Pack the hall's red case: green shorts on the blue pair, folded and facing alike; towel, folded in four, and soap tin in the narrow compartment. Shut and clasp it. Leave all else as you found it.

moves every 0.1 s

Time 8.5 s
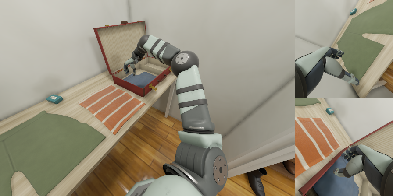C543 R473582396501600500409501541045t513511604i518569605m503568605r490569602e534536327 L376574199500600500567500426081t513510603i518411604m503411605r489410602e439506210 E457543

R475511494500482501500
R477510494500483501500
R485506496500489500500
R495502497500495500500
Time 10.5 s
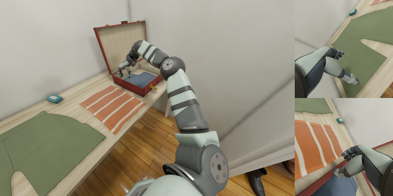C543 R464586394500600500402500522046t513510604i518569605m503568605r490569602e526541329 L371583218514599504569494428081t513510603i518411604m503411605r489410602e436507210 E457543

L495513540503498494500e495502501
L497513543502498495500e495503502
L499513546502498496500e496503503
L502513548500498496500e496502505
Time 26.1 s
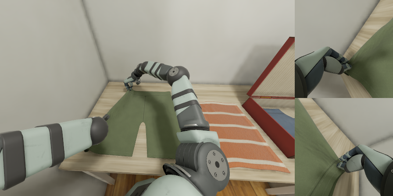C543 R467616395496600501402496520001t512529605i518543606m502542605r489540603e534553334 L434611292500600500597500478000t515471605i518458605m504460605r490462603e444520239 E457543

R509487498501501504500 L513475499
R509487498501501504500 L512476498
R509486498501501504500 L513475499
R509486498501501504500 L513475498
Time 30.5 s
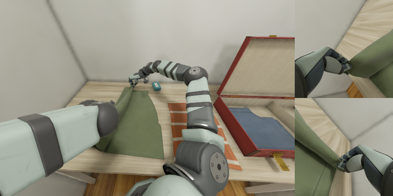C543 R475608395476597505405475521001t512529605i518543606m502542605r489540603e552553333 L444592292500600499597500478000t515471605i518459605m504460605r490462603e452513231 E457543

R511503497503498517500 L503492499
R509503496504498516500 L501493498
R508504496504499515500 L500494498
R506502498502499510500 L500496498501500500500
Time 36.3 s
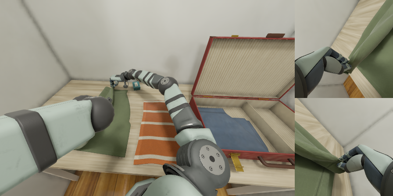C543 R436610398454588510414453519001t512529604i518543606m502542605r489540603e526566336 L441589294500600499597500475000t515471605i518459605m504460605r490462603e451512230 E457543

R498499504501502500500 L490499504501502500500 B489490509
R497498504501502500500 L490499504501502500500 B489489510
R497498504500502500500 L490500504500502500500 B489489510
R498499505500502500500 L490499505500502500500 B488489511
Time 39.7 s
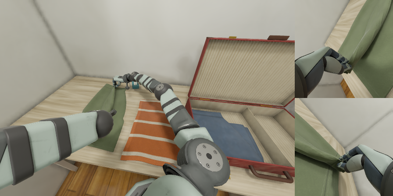C543 R438616405450586513417449522001t512529604i518543606m502543605r489540603e522575336 L441608299500600500593500463000t515471605i518458605m504460605r490462603e447520239 E457543

R505505497501499501500 L508518496e496512512
R506505497501499501500 L508519496500502500500e491516515
R505505497501499501500 L508519497e489518515
R505505498500499501500 L508517497500501500500e491518514
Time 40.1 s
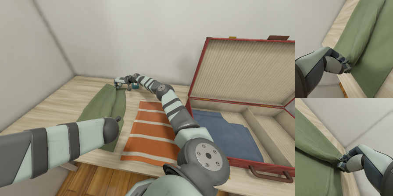C543 R440618404449585513417448520001t512529604i518543606m502543605r489540603e524577337 L444616298500600500592500461000t515471605i518458605m504460605r490462603e445525244 E457543

R503503497500499501500 L505510497e494512509
hold
L500500498
hold
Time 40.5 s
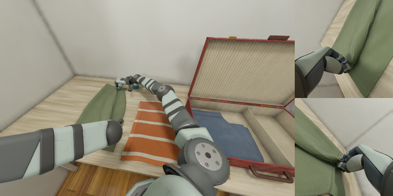C543 R441619404448585512418447520001t512529604i518543606m502543605r489540603e525578337 L445619298500600500592500461000t515471605i518458605m504460605r490462603e443528246 E457543

hold
hold
hold
R502498498t506538479i497477488m502489494r500499500 L502499498500501500500t504462478i497523487m500510494r500499500
R503498497500500499500t503522490i499492496m501500498r500508501 L503499498500502500500t501478490i499508496m499498498r499490501
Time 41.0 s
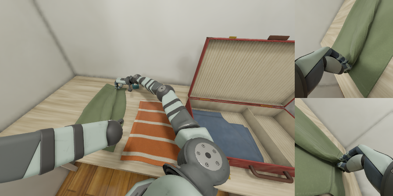C543 R441619404449585512417447520001t512530604i518544606m504543606r489541603e525578337 L446619298500600500592500460000t515471605i518458605m504460605r490462602e444528246 E457543

R504498497500500498500t501497499i500513501m500515500r500518500 L504500498500502500500t498503498i500487500m499483500r499481501
R504498497500500498500t500484500i499521500m498518500r499525500 L504500497500502500500t498516500i500479501m499479501r499474500
R504498498500500498500t500479500i499521498m500516499r501519499 L504499497500502500500t497520500i499479499m500482500
R504498498500500498500m500513499 L503499498500502500500i499482499m500486500r501489499
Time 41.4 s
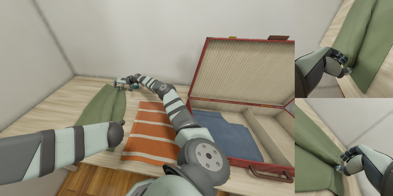C543 R442619404451586512416450520033t513516604i517563605m503561605r489564603e526576337 L447619297500600500590500457033t512484604i518439606m503439605r488437603e444528246 E457543

R504498497499500498500t500493500i500506499m500507500r501504499 L503499499t500507500i500492499m500493500r501495499
R504499497499500498500i500501500 L503499498500502500500t500501500i500498500
R504499497 L504499498501502500500r500499500
R503498497500500498500 L504499498501502500500e496504502
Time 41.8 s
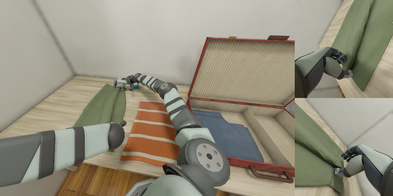C543 R444619404453588511415452520041t513512604i517566605m503566605r489566602e527574337 L449619297500600500589500455041t512487604i518434605m503434605r489434602e444527246 E457543

R503498498500500498500m500499500 L503500498500502500500
R503498498500500498500 L503500498
R504499497500500498500 L503499498500502500500
R504498497500500498500 L504499498
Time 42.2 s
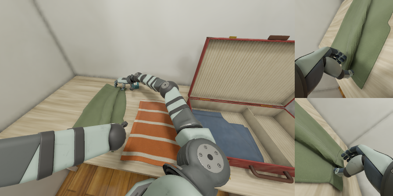C543 R445619403455589511414454521041t513512604i517566605m503566605r489566602e528572337 L450619297500600500588500453041t512487604i518435605m503434605r489434602e444528246 E457543

R504498498500500498500 L504499497500502500500
R503498498 L503500498500502500500
R502499498499500499500 L502500498
hold
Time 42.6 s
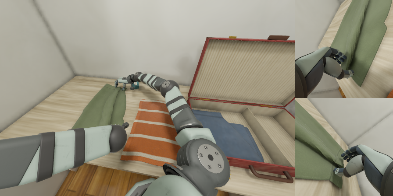C543 R447619403457590510413456521041t513512604i517566605m503565605r489566602e529571337 L451619296500600500587500451041t512487604i518434605m503434605r489434602e444528246 E457543

hold
L500499499
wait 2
R498492495500502497500 L498493502500502500500e502495496
R496485492499503494500 L497486505500504500500e505488491
R495480490499504493500 L496482506501504500500e503488489
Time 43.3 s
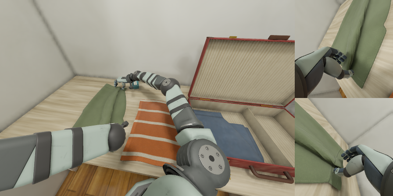C543 R446616402461592510411460523041t513512604i517566605m503565605r489566602e529567337 L451616297500600500586500448041t512487604i518435605m503434605r489434602e445525244 E457543

R495483491499504494500 L497484506501504500500
R497489494499503496500 L498490504500503500500
hold
hold
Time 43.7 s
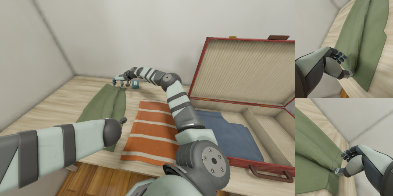C543 R445612401467594510410466528041t513512604i517566605m503565605r489566602e529561336 L450612300500600500583500445041t512487604i518435605m503434605r489434602e445523242 E457543

hold
R493499490499503497500t500502500i500499500m500498500r500498500 L495500507500503500500t500498500i500502500m500502500r500502500
R486500482497506493500t500505500i500495500m500495500r500494500 L489501516500505500500t500495500i500505500m500505500r500505500
R482500477496507491500m500495500 L485501521500506499500m500505500r500505500
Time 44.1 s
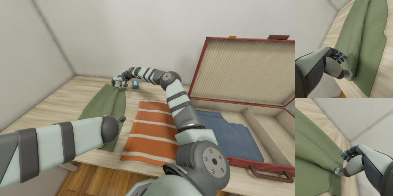C543 R443612398470595510410468530039t513513604i517566605m503565605r489566602e526558335 L448612302500600500582500443039t512487604i518435605m503435605r489435602e443524242 E457543

R483501477496507491500t500505500m500495500r500494500 L484501521501507500500t500496500i500505500m500505500r500506500
R485500478497507491500t500504500i500496500m500495500r500494500 L486501521501507500500t500496500i500505500m500505500r500506500
R486500479497507491500t500504500i500496500m500495500r500494500 L487501520500507500500i500505500m500505500r500506500
R485500479497508492500t500504500m500495500r500494500 L486500520500507500500t500496500i500505500m500505500r500506500
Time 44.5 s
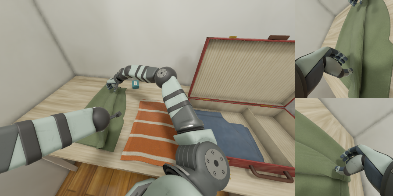C543 R436613389485599507411483542027t513519604i517559605m503557605r489557603e520552332 L442613313500600500575500434026t513481604i518442605m503442605r489443603e440526244 E457543

R485501480497507492500t500504500i500496500m500495500r500494500 L486501519500506500500t500496500i500505500m500505500r500506500
R490505487498504495500t500504500i500496500m500495500r500494500 L491506512t500496500i500505500m500505500r500506500
R496508494t500504500m500495500r500494500 L497510503t500496500i500505500m500506500r500506500
R500511499t500504500i500496500m500495500r500494500 L500512499501501500500t500496500i500505500m500506500r500506500
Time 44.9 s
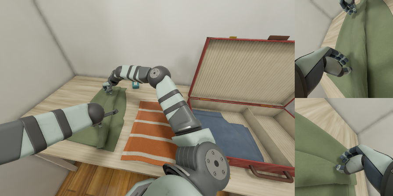C543 R432614384492600505413491549018t513523604i517555605m503552605r489551603e514551330 L439615318500600500572500430018t513477604i518448605m503447606r489449603e439529247 E457543

R500511499500500500500t500504500i500496500m500495500r500494499 L500512499t500496500i500505500m500506500r500506500
R499511499t500504500m500494500r500494499 L498512499t500496500i500505500m500506500r500506499
R499510498t500505500i500496500m500494500 L498511498t500496500i500505500m500506500
R500507498t500505500i500496500m500495500 L499507498t500495500i500505500m500506500r500506500
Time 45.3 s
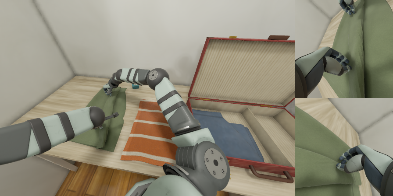C543 R432620384492600504413491549007t513528605i517551605m503545606r489543602e513553330 L438620318500600500571500430006t513472604i518454606m503455606r489457602e438532248 E457543

Rt500505500i500496500m500494499r500496500 Lt500495500i500506499m500506499
Rt500505500i500496500m500494499r500496500 Lt500495500i500506499m500505499r500504500
Rt500505500i500496500 Lt500495500i500505499
Rt500505500i500496500 Lt500495500
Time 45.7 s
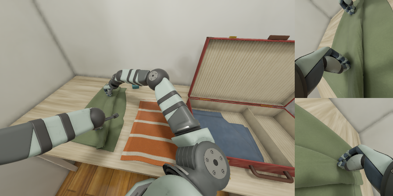C543 R432621384492600504413491549000t513533605i517546605m503539605r489539602e513553330 L438621318500600500571500430000t513468605i518459605m503461605r489461602e438532248 E457543

Rt499506500i500495500m500499500 L500500499t500494500i500503499
Rt499506500i500495500 Lt500493499
Rt500506499i500494499 L500500500t500491499
Rt501511497i500493498m501497499 Lt502482493i498510496m501505498
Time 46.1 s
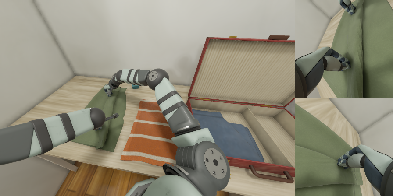C543 R432621384492600504413491549000t513535606i518543606m503539606r489539602e513553330 L438621318500600500571500430000t512466606i518459605m503461605r489461602e438532248 E457543

Rt503527489i499485494m501492496 Lt504468483i497518491m501509495
Rt505539478i497478488m502488493 Lt507458473i496525485m502513492
Rt507542473i497475486m501487492
L500499498t507462475
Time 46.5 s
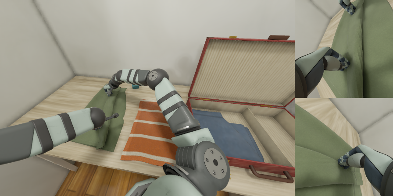C543 R432621384492600504413491549000t512540604i518542605m503537605r489539602e513553330 L438621319500600500571500430000t511459604i518462604m503461606r489461602e438533248 E457543

Lt507464476
R500501499t507535476 L500501499t507466477i496521487
L500502499
R500501499
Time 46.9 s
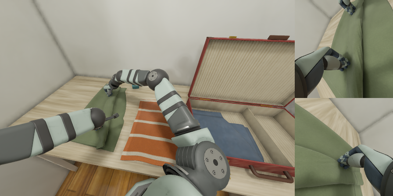C543 R432621384492600504413491549000t512544603i519541605m503537605r489539602e513554330 L438622319500600500571500430000t511456603i518461604m503462605r489461602e438533249 E457543

hold
Lt507468478
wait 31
R502501498 L501501498
R503502498 L502502498
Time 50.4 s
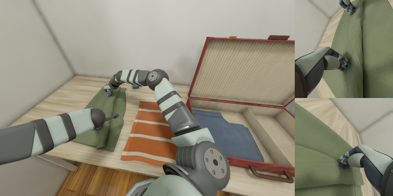C543 R432621384492600504413491549000t512545603i519541605m503537605r489539602e513554330 L438622319500600500571500430000t511454602i518461604m503462605r489461602e438533249 E457543

hold
L501501499t507470479
hold
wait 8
R506499497 L506500498500502500500
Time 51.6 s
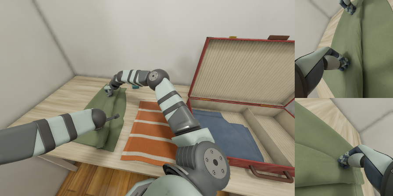C543 R432622384492600504413491549000t512545603i519541605m503537605r489539602e514554331 L438623319500600500571500430000t511454602i518461604m503462605r489461602e438533249 E457543

R512499496 L511500497500503500500
R516499496t507533477 L515500497500504500500
R515500496e514501505 L515500497500504500500
R514499496 L515500497500505500500
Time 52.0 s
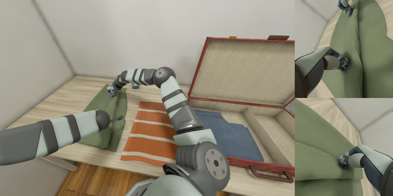C543 R438622383492600504413491549000t512545603i519541605m503537605r489539602e520552332 L444623318500600500567500426000t511454602i518461604m503462605r489461602e440533249 E457543

R514500496 L514500497500505500500
R514499497 L514500497499504500500
R513499496 L513500497499504501500i496522486
R509499497 L508500497
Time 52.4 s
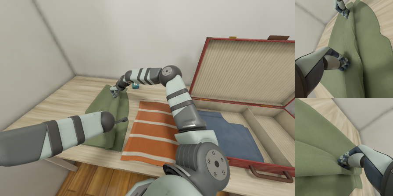C543 R444622382492600504413491549000t512545603i519541605m503537605r489539602e526551333 L449623317499600499562500422000t511454602i518461604m503462605r489461602e442532249 E457543

L503500498
Li496522487
hold
hold
Ri496477487
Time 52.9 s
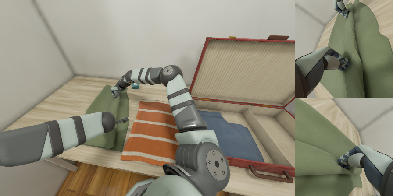C543 R444622382492600504413491549000t512545603i519541605m503537605r489539602e527551333 L449623317499600499562500422000t511453602i518462604m503462605r489461602e442532249 E457543

hold
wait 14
L498491500501498499500
L496483503501496499500
L489484509
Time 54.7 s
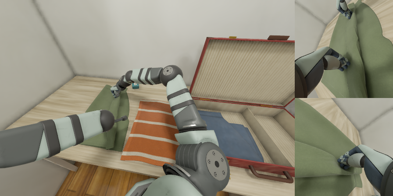C543 R444622382492600504413491549000t512545603i519541605m503537605r489539602e527551333 L449621317500600500564500423000t511453602i518462604m503462605r489461602e442530248 E457543

L484493514501499500500
L481499517
L480500517
L480500516500500500500t501510503i500496500m500496500r500497500
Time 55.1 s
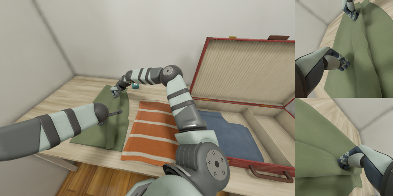C543 R444622382493600504413491549000t512545603i519541605m503537605r489539602e527551333 L442618325500600500565500424000t511453602i518462604m503462605r489461602e441533249 E457543

L482500515t501510504
L489503510
L496506504t500503502i500501499m500500499
L500507500t499509503i501499500m500499500
